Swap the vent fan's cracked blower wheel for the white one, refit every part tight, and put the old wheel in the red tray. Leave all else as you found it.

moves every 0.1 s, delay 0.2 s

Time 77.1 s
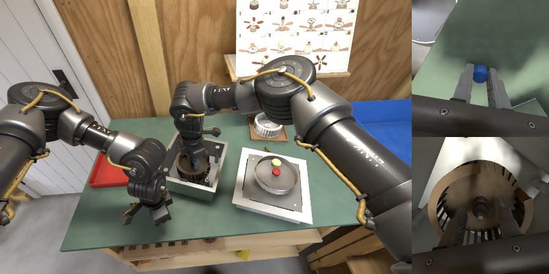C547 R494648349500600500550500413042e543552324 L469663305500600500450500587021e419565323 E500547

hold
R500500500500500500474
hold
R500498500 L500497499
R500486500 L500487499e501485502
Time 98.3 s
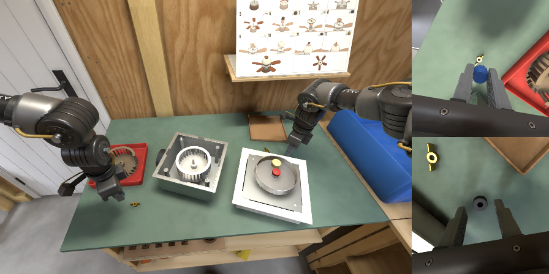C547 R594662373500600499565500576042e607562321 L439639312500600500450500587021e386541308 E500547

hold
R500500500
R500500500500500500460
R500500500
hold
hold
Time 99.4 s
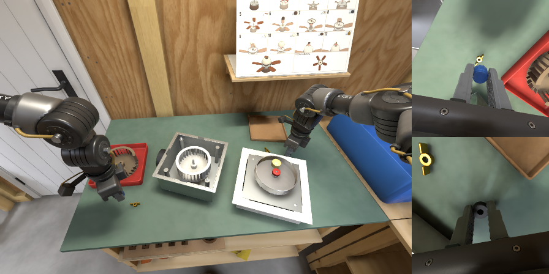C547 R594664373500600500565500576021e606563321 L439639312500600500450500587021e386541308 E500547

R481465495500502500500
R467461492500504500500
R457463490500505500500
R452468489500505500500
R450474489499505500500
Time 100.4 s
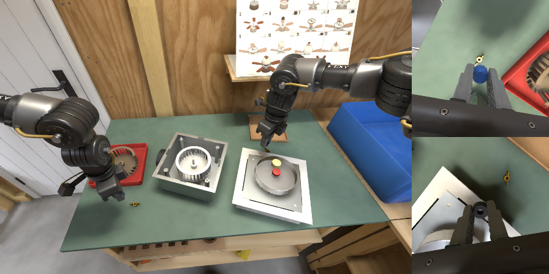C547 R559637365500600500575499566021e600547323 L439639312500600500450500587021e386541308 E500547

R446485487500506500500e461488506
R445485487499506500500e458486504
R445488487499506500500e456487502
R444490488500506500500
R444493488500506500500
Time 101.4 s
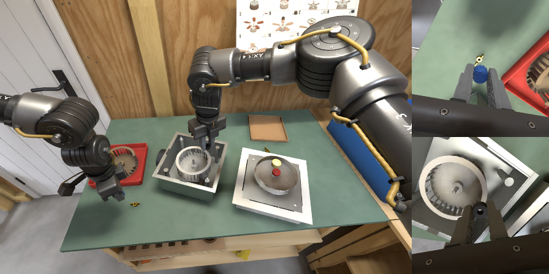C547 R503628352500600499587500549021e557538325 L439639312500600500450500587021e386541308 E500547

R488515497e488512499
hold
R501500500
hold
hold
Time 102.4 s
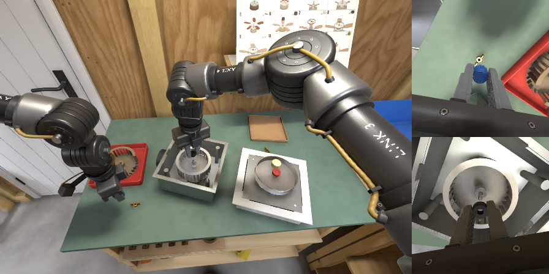C547 R494634349500600500589500546021e545542323 L439639312500600500450500587021e386541308 E500547

R500517501500500500500
R500513500
R500510499
hold
hold
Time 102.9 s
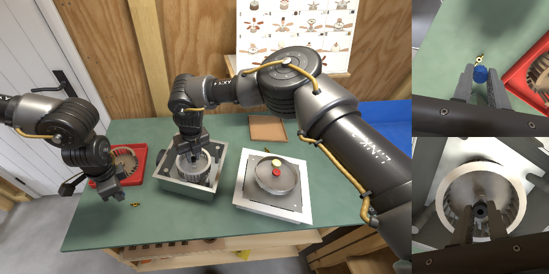C547 R493643349500600500589500545021e544548324 L439639312500600500450500587021e386541308 E500547

L500500500
R500500500
hold
R500503500
R500510500
R500513500
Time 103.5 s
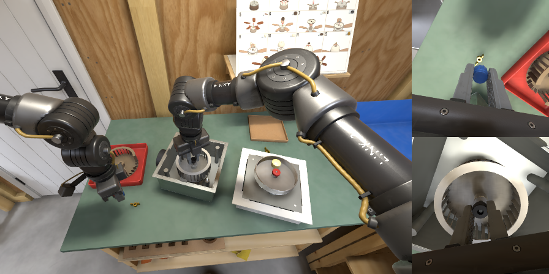C547 R493644349500600500589500545021e543549324 L439639312500600500450500587021e386541308 E500547

R500511500
R500505500500500500522
R500502500
hold
hold
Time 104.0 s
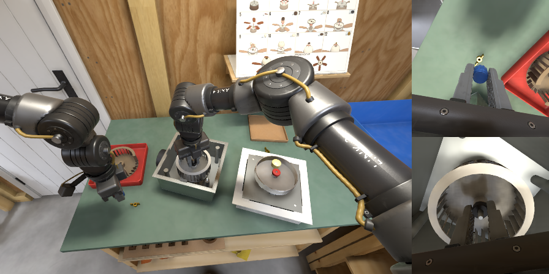C547 R493648349500600500589500545023e543552324 L439639312500600500450500587021e386541308 E500547

hold
hold
R500493500 L507496504
R500480500 L518490511
R502466500500501500500 L530483519
R507455499500503500500 L538479525
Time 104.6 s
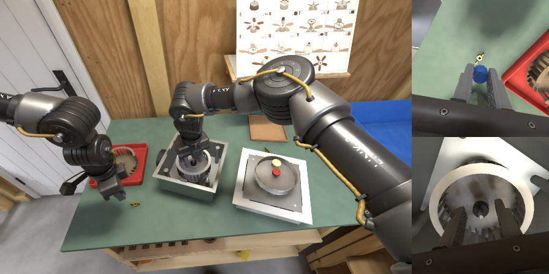C547 R493647349500600500589500545043e543552324 L441638313500600500450500587021e387541308 E500547

R518457496500510500494 L542478527
R535468492500521500500e542476505 L544481528e542484516
R548481488500529500500e553479505 L546485530
R554490486499533500500e557487504 L546490531
R555495486499533500500e556492501 L546494530
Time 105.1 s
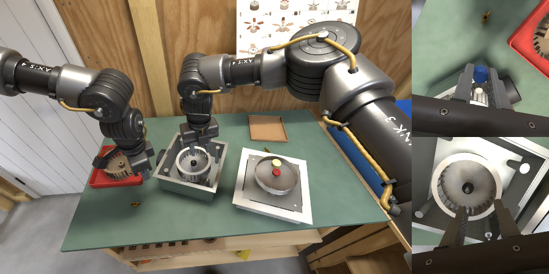C547 R503628347500600501596500527037e553539325 L460629327500600500450500587021e405533317 E500547

R555496486499534500500e555490497 L546497530
R554496486500534500500e553491494 L546500530
R554496486500534500500e552496492 L545503530
R555496486499534500500e554499489 L539510525
R555496487499534500500e550494485 L528518518
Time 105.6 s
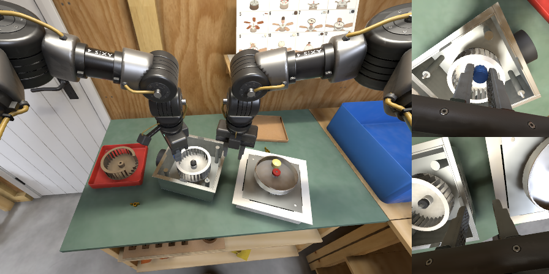C547 R530625341500600501595501469037e582533325 L483627342500600499450501587021e428532323 E500547

R554498487499533500500e546491482 L515518510
R553501486499533499500e547495480 L504510504
R545507487500529499500e541504483 L499503500
R531516491500520500500
R518518495500511500500
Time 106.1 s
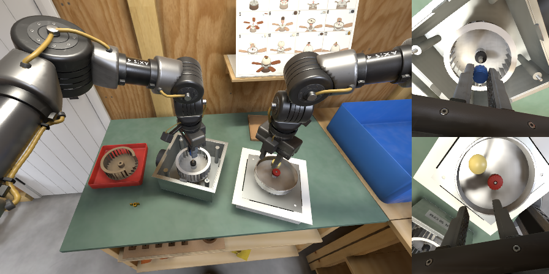C547 R559625334500600500559500419037e612531316 L493633349500600500450500587021e443538325 E500547

R507511499
R501503500500501499500
hold
R499499499500500500500
hold
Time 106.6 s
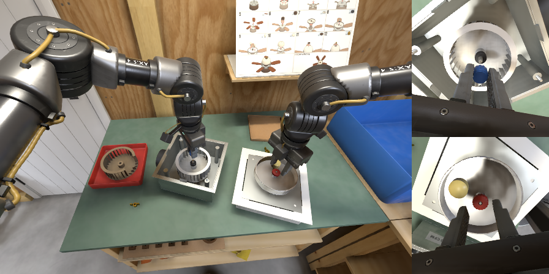C547 R564630333500600500550500414037e616535314 L493633349500600500450500587021e443538325 E500547

hold
L500510500
R500501500 L499520500
R500510501 L499522499
R501519501 L500518500
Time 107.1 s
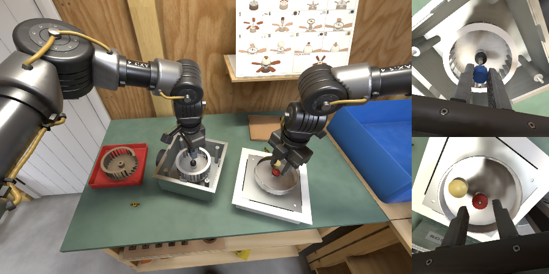C547 R564630333500600500550500414037e616535315 L493637349500600500450500587021e443541326 E500547

R501520501 L501513500
R501514500 L501510500
R500507500 L500505500
hold
hold
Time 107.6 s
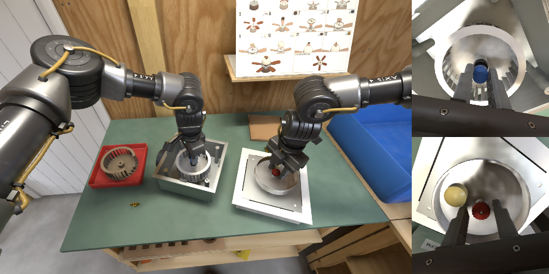C547 R564638333500600500550500414037e615541316 L493643349500600500450500587021e443545326 E500547

R500499500500500500464 L500500499
hold
hold
hold
hold
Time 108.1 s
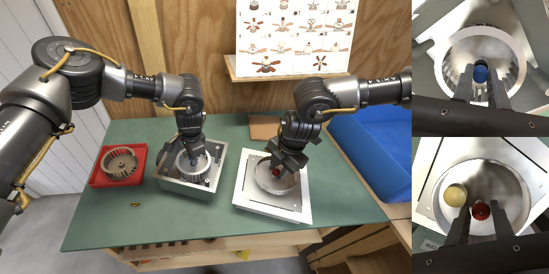C547 R564638333500600500550500414026e616541316 L493643349500600500450500587021e443545326 E500547

hold
R500498500
R500489500
R500479499
R499478499
R499483499
hold
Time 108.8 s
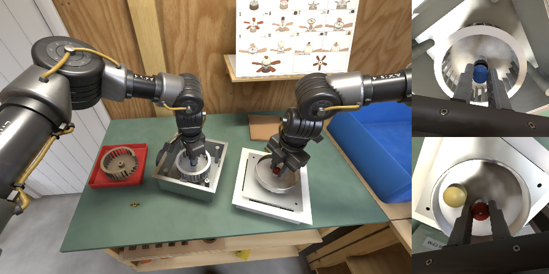C547 R564633333500600500550500414025e616537315 L493643349500600500450500587021e443545326 E500547

R500496501
hold
hold
hold
hold
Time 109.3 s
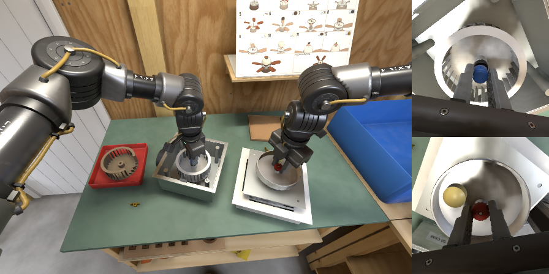C547 R564630333500600500550500414025e616536314 L493643349500600500450500587021e443545326 E500547

hold
R500498499 L499500499
hold
R499498499
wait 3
L500503499
L500507499
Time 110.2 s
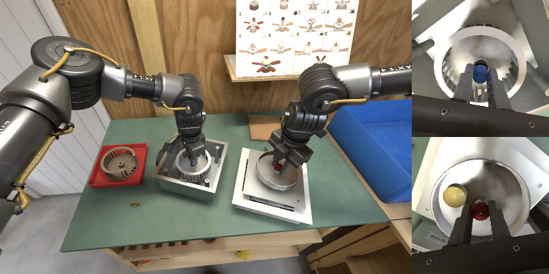C547 R564630333500600500550500414025e616536314 L493643349500600500450500587021e443546326 E500547

L500510499
L499511499
L499512498
R500499500 L499516498
hold
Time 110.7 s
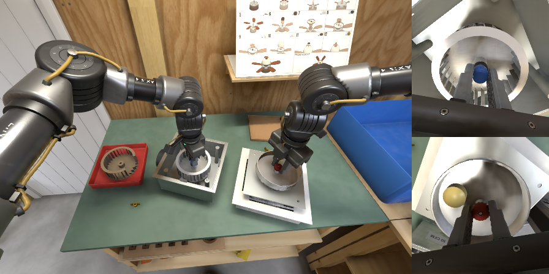C547 R564630333500600500550500414025e616536315 L493645349500600501450499587021e444547327 E500547

hold
L499511498
L499506498
L499501498
L499497498
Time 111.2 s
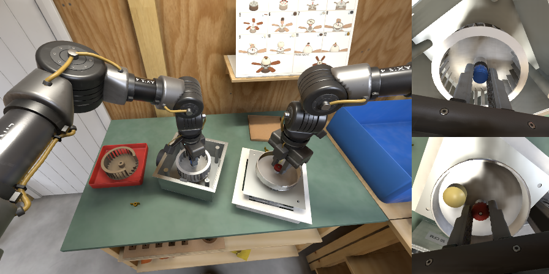C547 R564630333500600500550500414025e616536315 L493645349500600501450499587021e444547327 E500547

L499496498
hold
hold
L499497498
L500499498500500500521
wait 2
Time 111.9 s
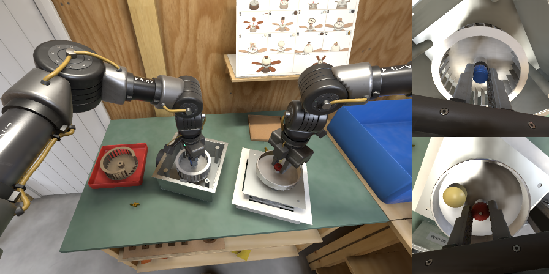C548 R564630333500600500550500414025e616535314 L493645348500600500450500587021e443547326 E500547

hold
R498497500 L500498500
R487490503e487491504 L500488501e500488499
R473481506e477485508 L498475499
R462475508e466482511 L493464495500502500500
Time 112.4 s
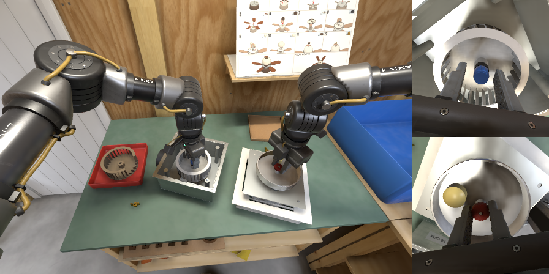C547 R563630333500600500550500413025e615534315 L493645348500600500450500587042e443546326 E500547

R456472509e462481511 L485460490500503500495
R452476511e456485512 L473469483500506500500
R451482511e455489511 L462484475500509500500
R449489512e452494511 L456494471499510500500
R448493513e450498510 L454498470499511500500
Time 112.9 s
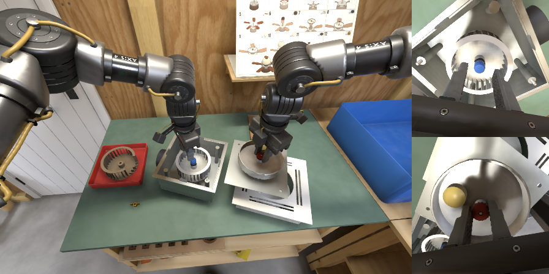C547 R546619337500600500550500413025e600527320 L487629345500600500454499589037e436534324 E500547

R447496512e449501508 L454500470500511500500
R448497512e448502505 L455503470500511500500
R448498512e447502502 L457509471500510500500
R449498512e447502499 L460516473499509500500
R449502512 L464528475499508501500
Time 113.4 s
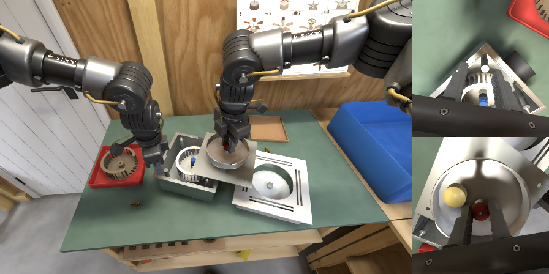C547 R520616343500600499550499414025e574527324 L465628330500600501471500596037e412531319 E500547

R452506511 L468536479500507501500
R463514508 L472542481500507500500
R477518505 L476543484500506500500
R491513503 L483540488500504500500
R499504501 L492532493500502500500e495523499
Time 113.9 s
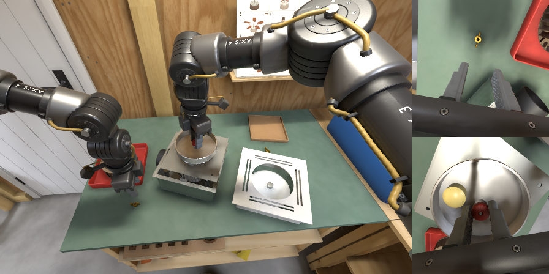C547 R496619348500600500550500414025e549531322 L448643318500600500485500599037e396542314 E500547

L498518497e501513501
L500506499
hold
hold
hold
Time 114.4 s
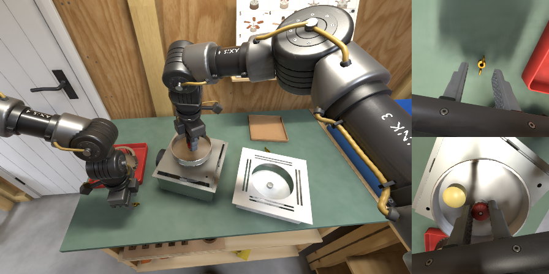C547 R493622349500600500550500414025e545534322 L443656314500600500489500599037e392552313 E500547

hold
hold
R501502500 L501506500500501501500
R501505501 L501514501
R501507501 L501518501500501500500
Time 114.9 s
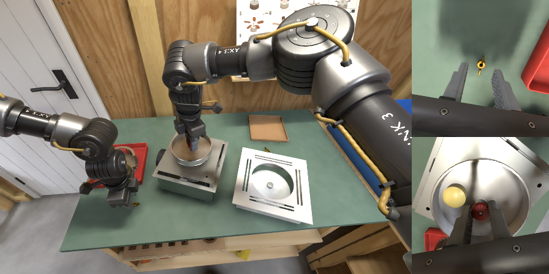C547 R493622349500600500550500414025e546534322 L443656314500600500489500599037e392552313 E500547

R501507500 L501516501
R500507499 L500511500
R500505499 L500506499
R500502499 L500502499
hold
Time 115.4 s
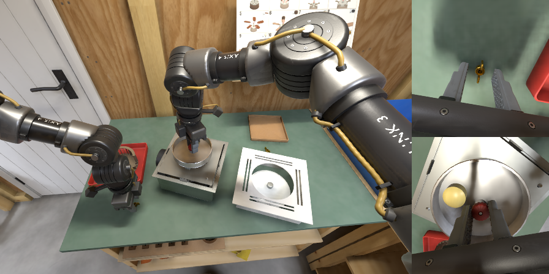C547 R494626349500600500550500414025e546537322 L443663315500600500490500600037e394558313 E500547

hold
R500499500 L500500500500500500463
hold
hold
hold
hold
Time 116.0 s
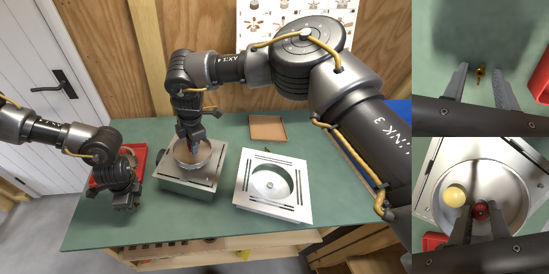C547 R494627349500600500550500414025e545537323 L443663315500600500490500600024e394558314 E500547

hold
L500498499
L500490499
L499479500
L495468500
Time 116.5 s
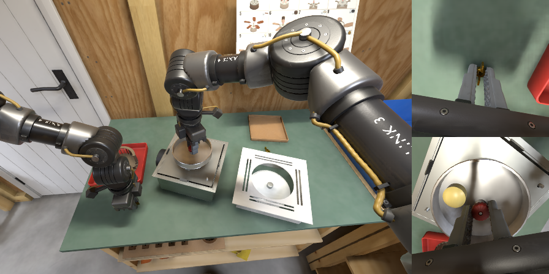C547 R494627349500600500550500414025e545537323 L443663315500600500490500600013e394558313 E500547

L490461499e488468491
L487457499e486462488
L486458499
L488470499
L491482500
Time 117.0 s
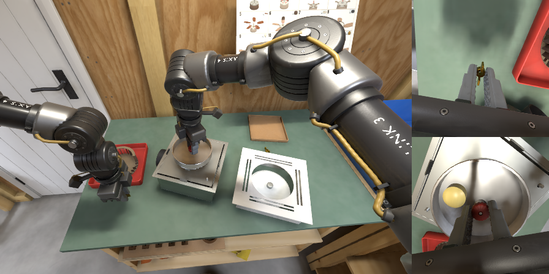C547 R494628349500600500550500414025e545537323 L439646315500600500490500600013e389545310 E500547

L495493500
hold
hold
hold
R501499499
R500502499500500500511
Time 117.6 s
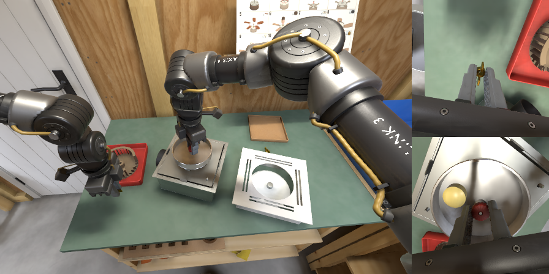C547 R494628349500600500550500414025e545537323 L436639315500600500490500600013e384539306 E500547

R500502500
hold
hold
R500498499 L501499502500499500500
R501486499 L508494511500491500500
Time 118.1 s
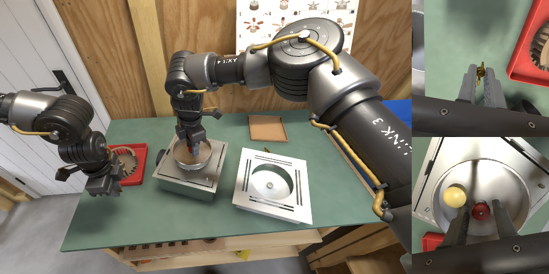C547 R494628350500600500550500414036e545538323 L436639315500600500490500600013e384539306 E500547

R504474500500499500500 L517489521500482500500
R520472501500494500500 L527484531500474500500
R538479501500486500500 L532481538500469500500
R552488504500474500500e547478502 L535479542500466500500
R557497506500462500500e548481500 L535479541500466500500
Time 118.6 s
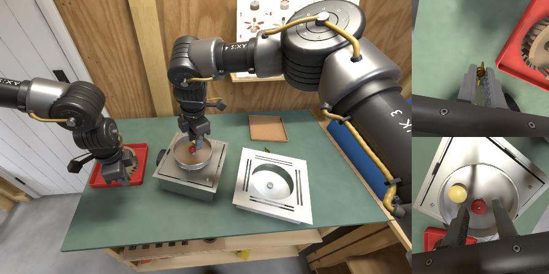C547 R499619350500600500555500417036e549532323 L444635325500600500464500593013e391536310 E500547

R558506508499457500500e546487499 L534479541501466500500
R555513510499457500500 L532480541501466500500
R552519513500458500500 L533480541501465500500
R551522515500458500500 L534480541500465500500e545494512
R551525517500459500500e531515502 L534481542500465500500e548495510
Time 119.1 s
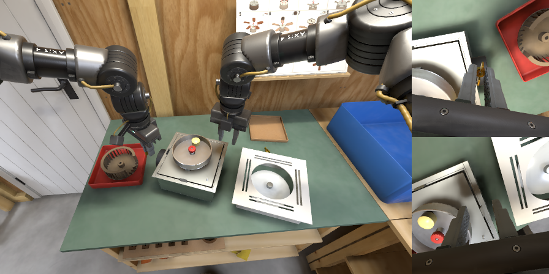C547 R526621354500600500595500468036e572525323 L460624346500600500417500556013e408532318 E500547

R550525520500461500500e532524503 L533485542500466500500
R548525522501465500500e530528503 L532500540501469500500
R547524525501469500500e526529502 L529516536501473500500
R547524526500477499500e521529501 L519528525501480500500
R545525527500485500500e516530501 L509530513501488500500
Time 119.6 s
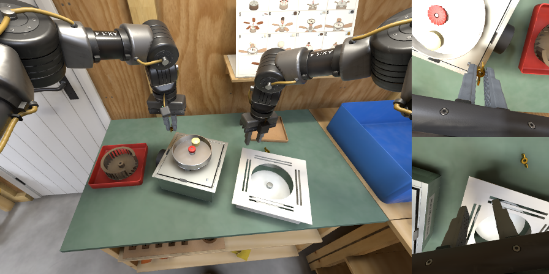C547 R550633364499600500594501533036e587533324 L476619366500600499400500502013e432532324 E500547

R540531525e508533502 L502521505501494500500
R532536522e501537504 L499509501
R520538514e496538504
R510534507501500499500e494531503
R503522502
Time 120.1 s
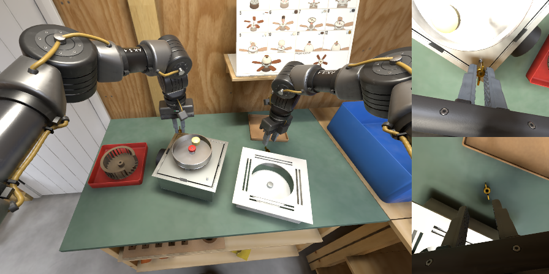C547 R571648376499600499587501549036e594549325 L480628371500600500401500485013e443541326 E500547

R499508501
hold
hold
hold
R500510501
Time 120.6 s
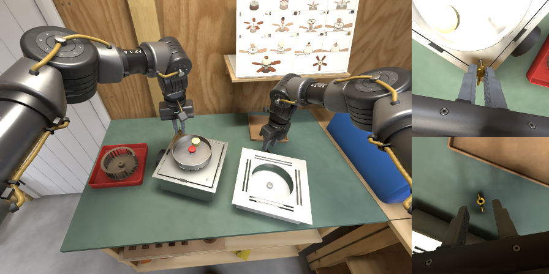C547 R572657377500600500587500549036e592558326 L480629372500600500401500485013e443542326 E500547

R500519501500499500500
R500520500
R500513500500500500464
R500507499
R500502500 L500499499
